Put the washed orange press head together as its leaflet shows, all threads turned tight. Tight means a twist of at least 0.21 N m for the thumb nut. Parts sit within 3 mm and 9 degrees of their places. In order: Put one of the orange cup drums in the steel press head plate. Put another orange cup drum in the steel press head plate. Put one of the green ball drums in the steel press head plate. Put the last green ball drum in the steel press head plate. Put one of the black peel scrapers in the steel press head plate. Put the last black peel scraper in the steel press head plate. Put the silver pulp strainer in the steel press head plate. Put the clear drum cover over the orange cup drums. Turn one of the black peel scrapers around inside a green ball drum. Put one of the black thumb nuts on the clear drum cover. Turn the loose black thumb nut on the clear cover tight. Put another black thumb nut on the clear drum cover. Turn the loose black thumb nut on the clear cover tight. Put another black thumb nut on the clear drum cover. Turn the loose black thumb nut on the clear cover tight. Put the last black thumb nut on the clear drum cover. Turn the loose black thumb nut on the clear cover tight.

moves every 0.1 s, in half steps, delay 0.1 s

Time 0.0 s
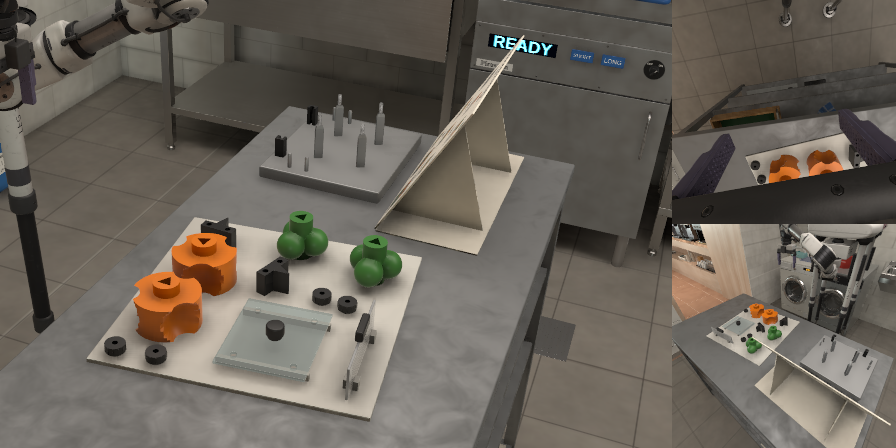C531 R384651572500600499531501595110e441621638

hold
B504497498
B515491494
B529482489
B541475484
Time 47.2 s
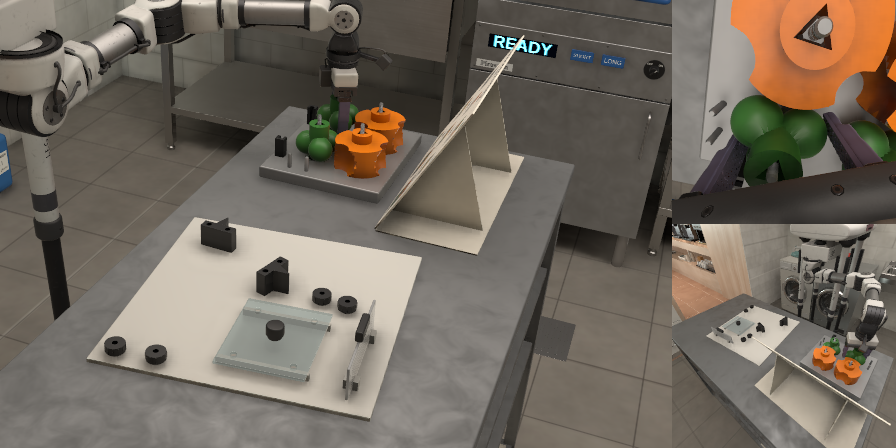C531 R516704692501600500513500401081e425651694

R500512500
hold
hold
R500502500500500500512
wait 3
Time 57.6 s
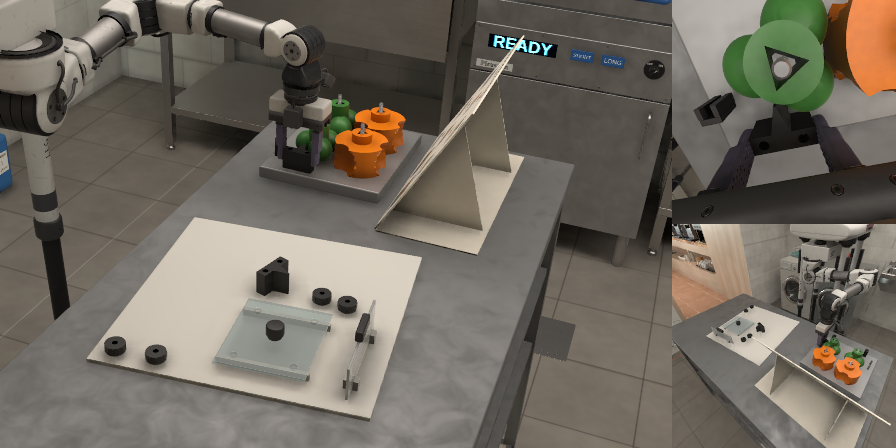C531 R495707654500600500593500462065e415649698

hold
R500488500
R500464500
R501434497
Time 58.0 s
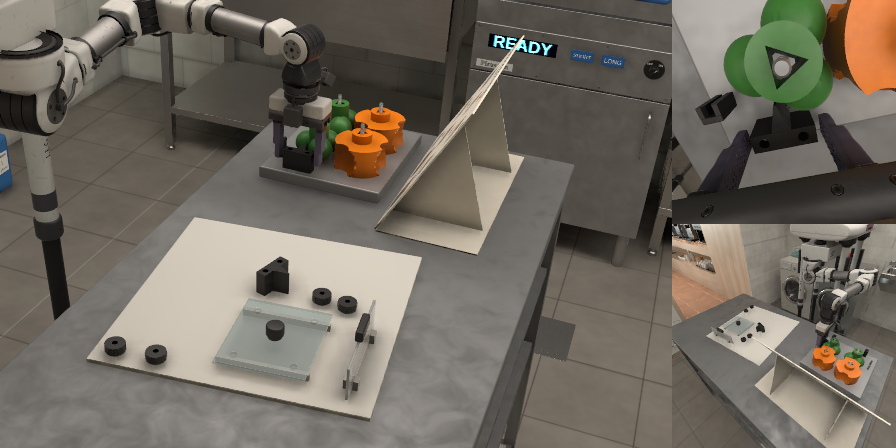C531 R495705654500600499593500462072e415648698

R500410494500502500500
R500400481500510500500
R498402465500522500500e515462482
R495420440500534500500
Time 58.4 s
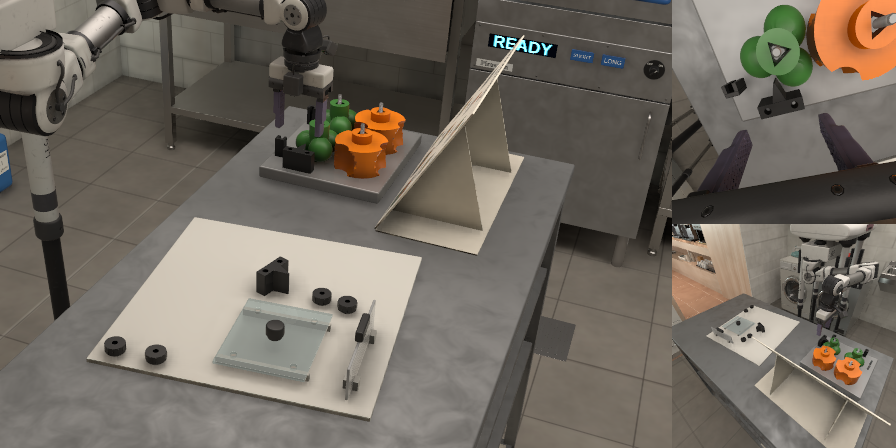C531 R495687652500600500591500458072e415640696

R494448417500546500500
R490480400500556500500
R490508395500560500500
R489526393500560500500
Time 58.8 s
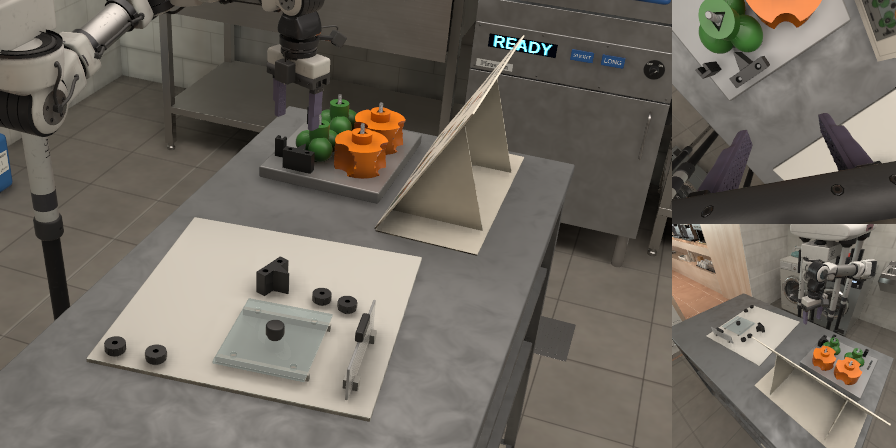C531 R493678634500600500571499430072e422636691

R490534395500558500500
R490534395500558500503
R490534395500558500500
R489534393498558501500
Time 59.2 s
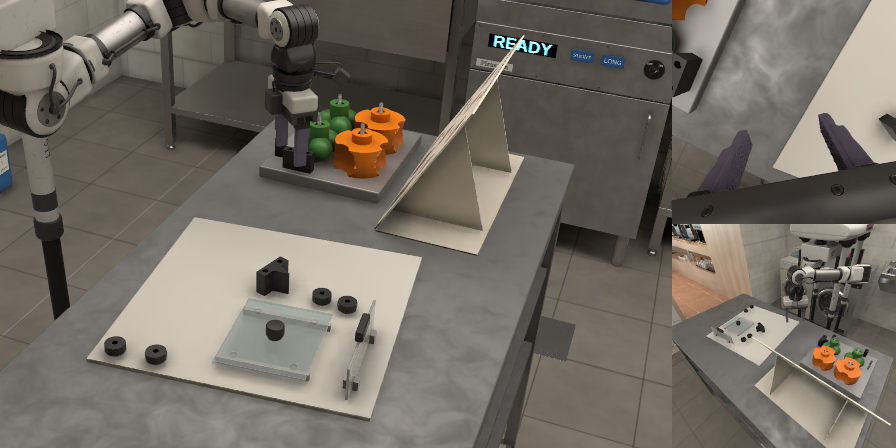C531 R491684612500600500536500407072e434639684

R490534395498558501500e565528445
R490534395498558501500
R488534396500558500500
R488534396500558500500
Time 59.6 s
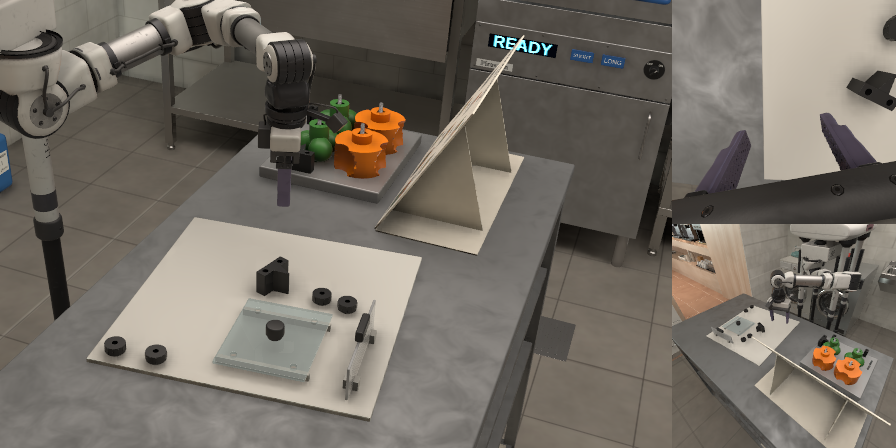C531 R489692591500600500495500400075e447643673

R490532395500560500500
R492532401498556501500
R491530410498550501500
R493522428500540500500
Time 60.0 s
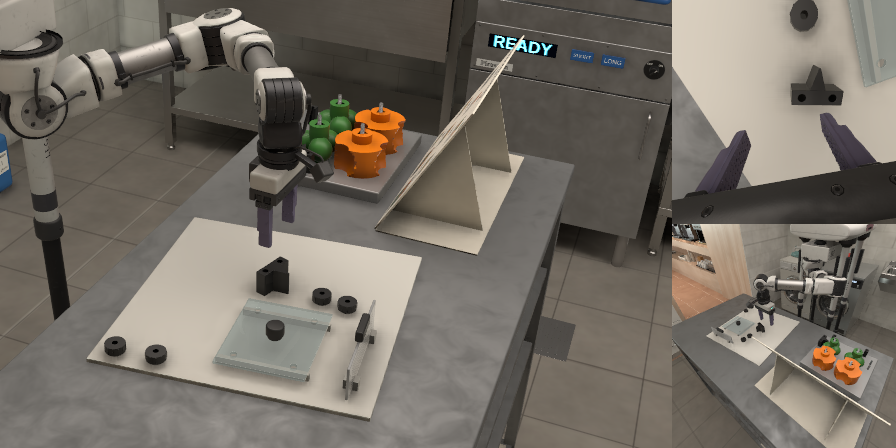C531 R487698570499600500456500410075e459647658

R494516449500528500500
R496510472500516500500
R498504488
hold
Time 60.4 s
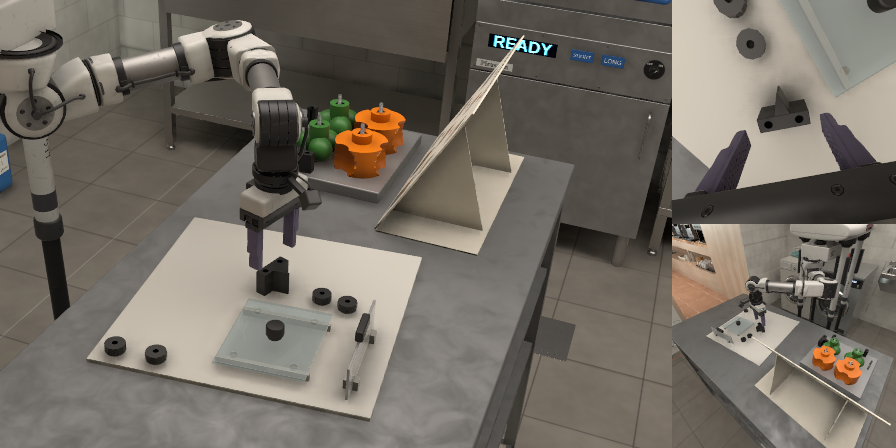C531 R486701560499600501440500420075e463649648

hold
R501514502497502499500
R501526502496504499500
R499536503497504499500
R500538500
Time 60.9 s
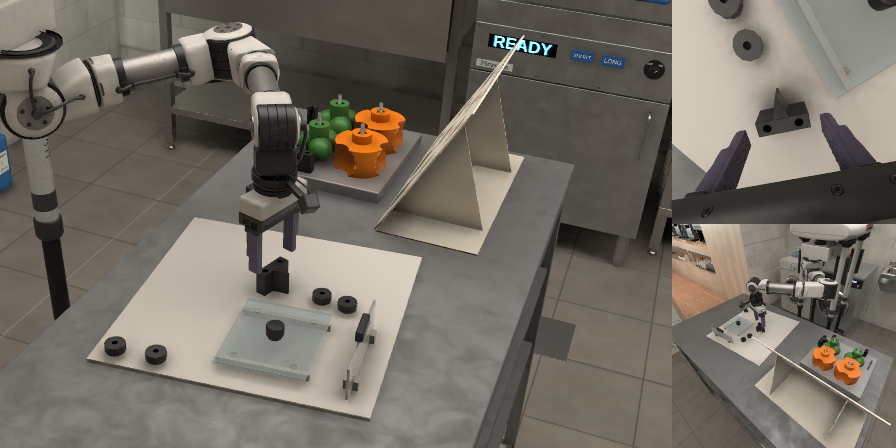C531 R486704560500600499439499421075e463651649

R500536500
R500528500
R500516500
hold
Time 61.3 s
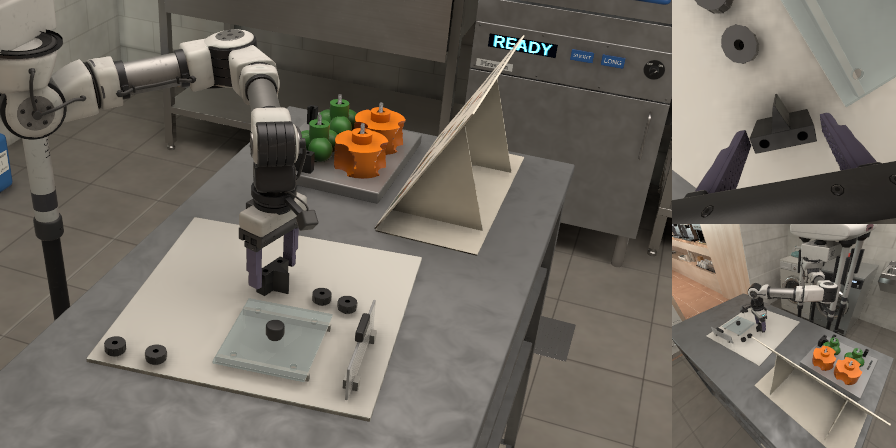C531 R486711561500600499439500421075e464654649

hold
R500500500500500500460
R500500500500500500460
R500500500500500500460
hold
R500500500500500500460
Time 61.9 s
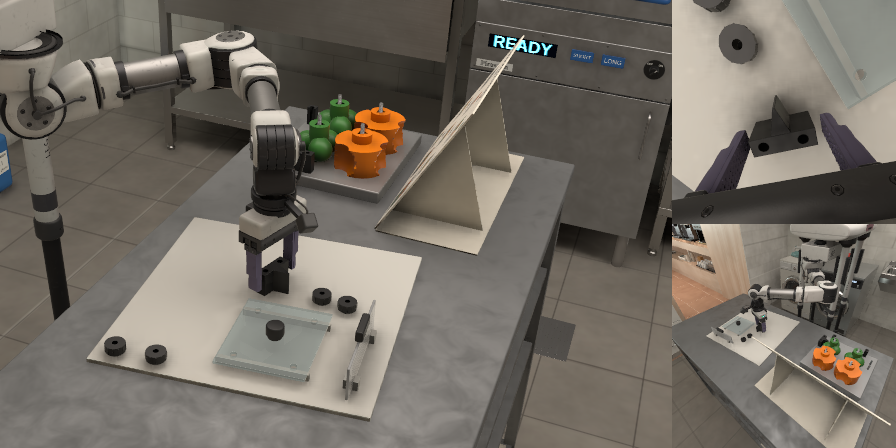C531 R486712560500600499439500421069e464655649

R500500500500500500490
R500500500500500500490
R500500500500500500490
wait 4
R501478510500496500500
R505458526500490500500
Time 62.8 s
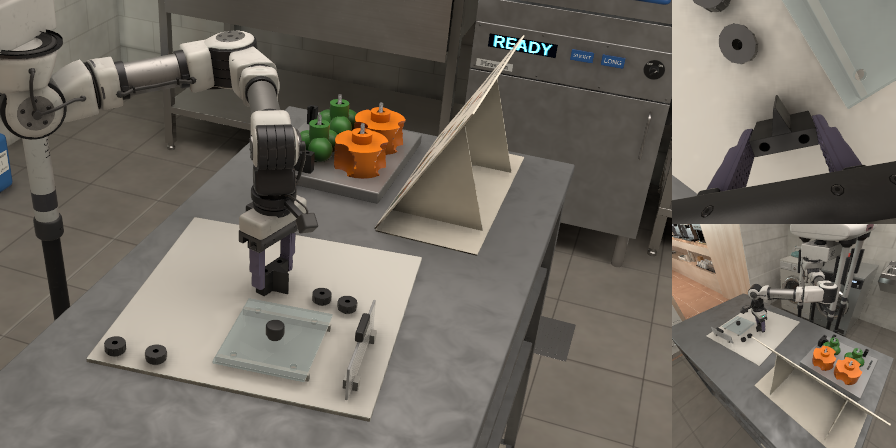C531 R486712561500600499439500421060e464655649

R513450559500480500500e477484549
R518456587500470500500
R523462605500464500500
R523464611500460500500
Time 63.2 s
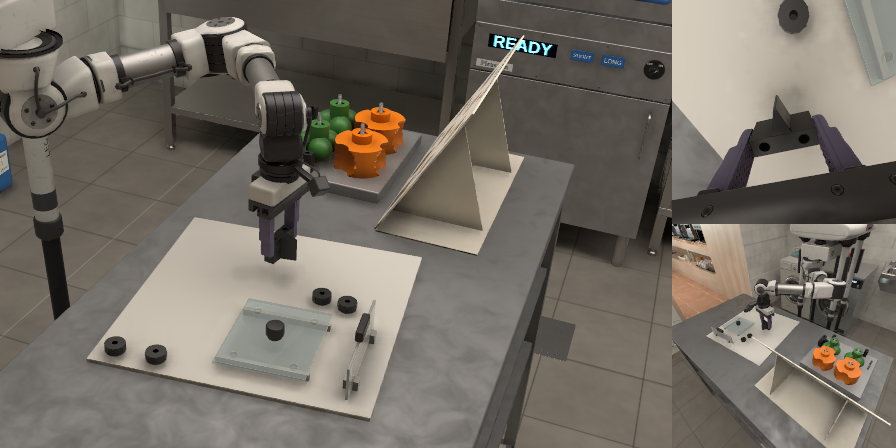C531 R489702574501600499453499412060e459651658

R523466613501460502500
R523468613501460502500
R525470612500460500500
R523470613500462500500
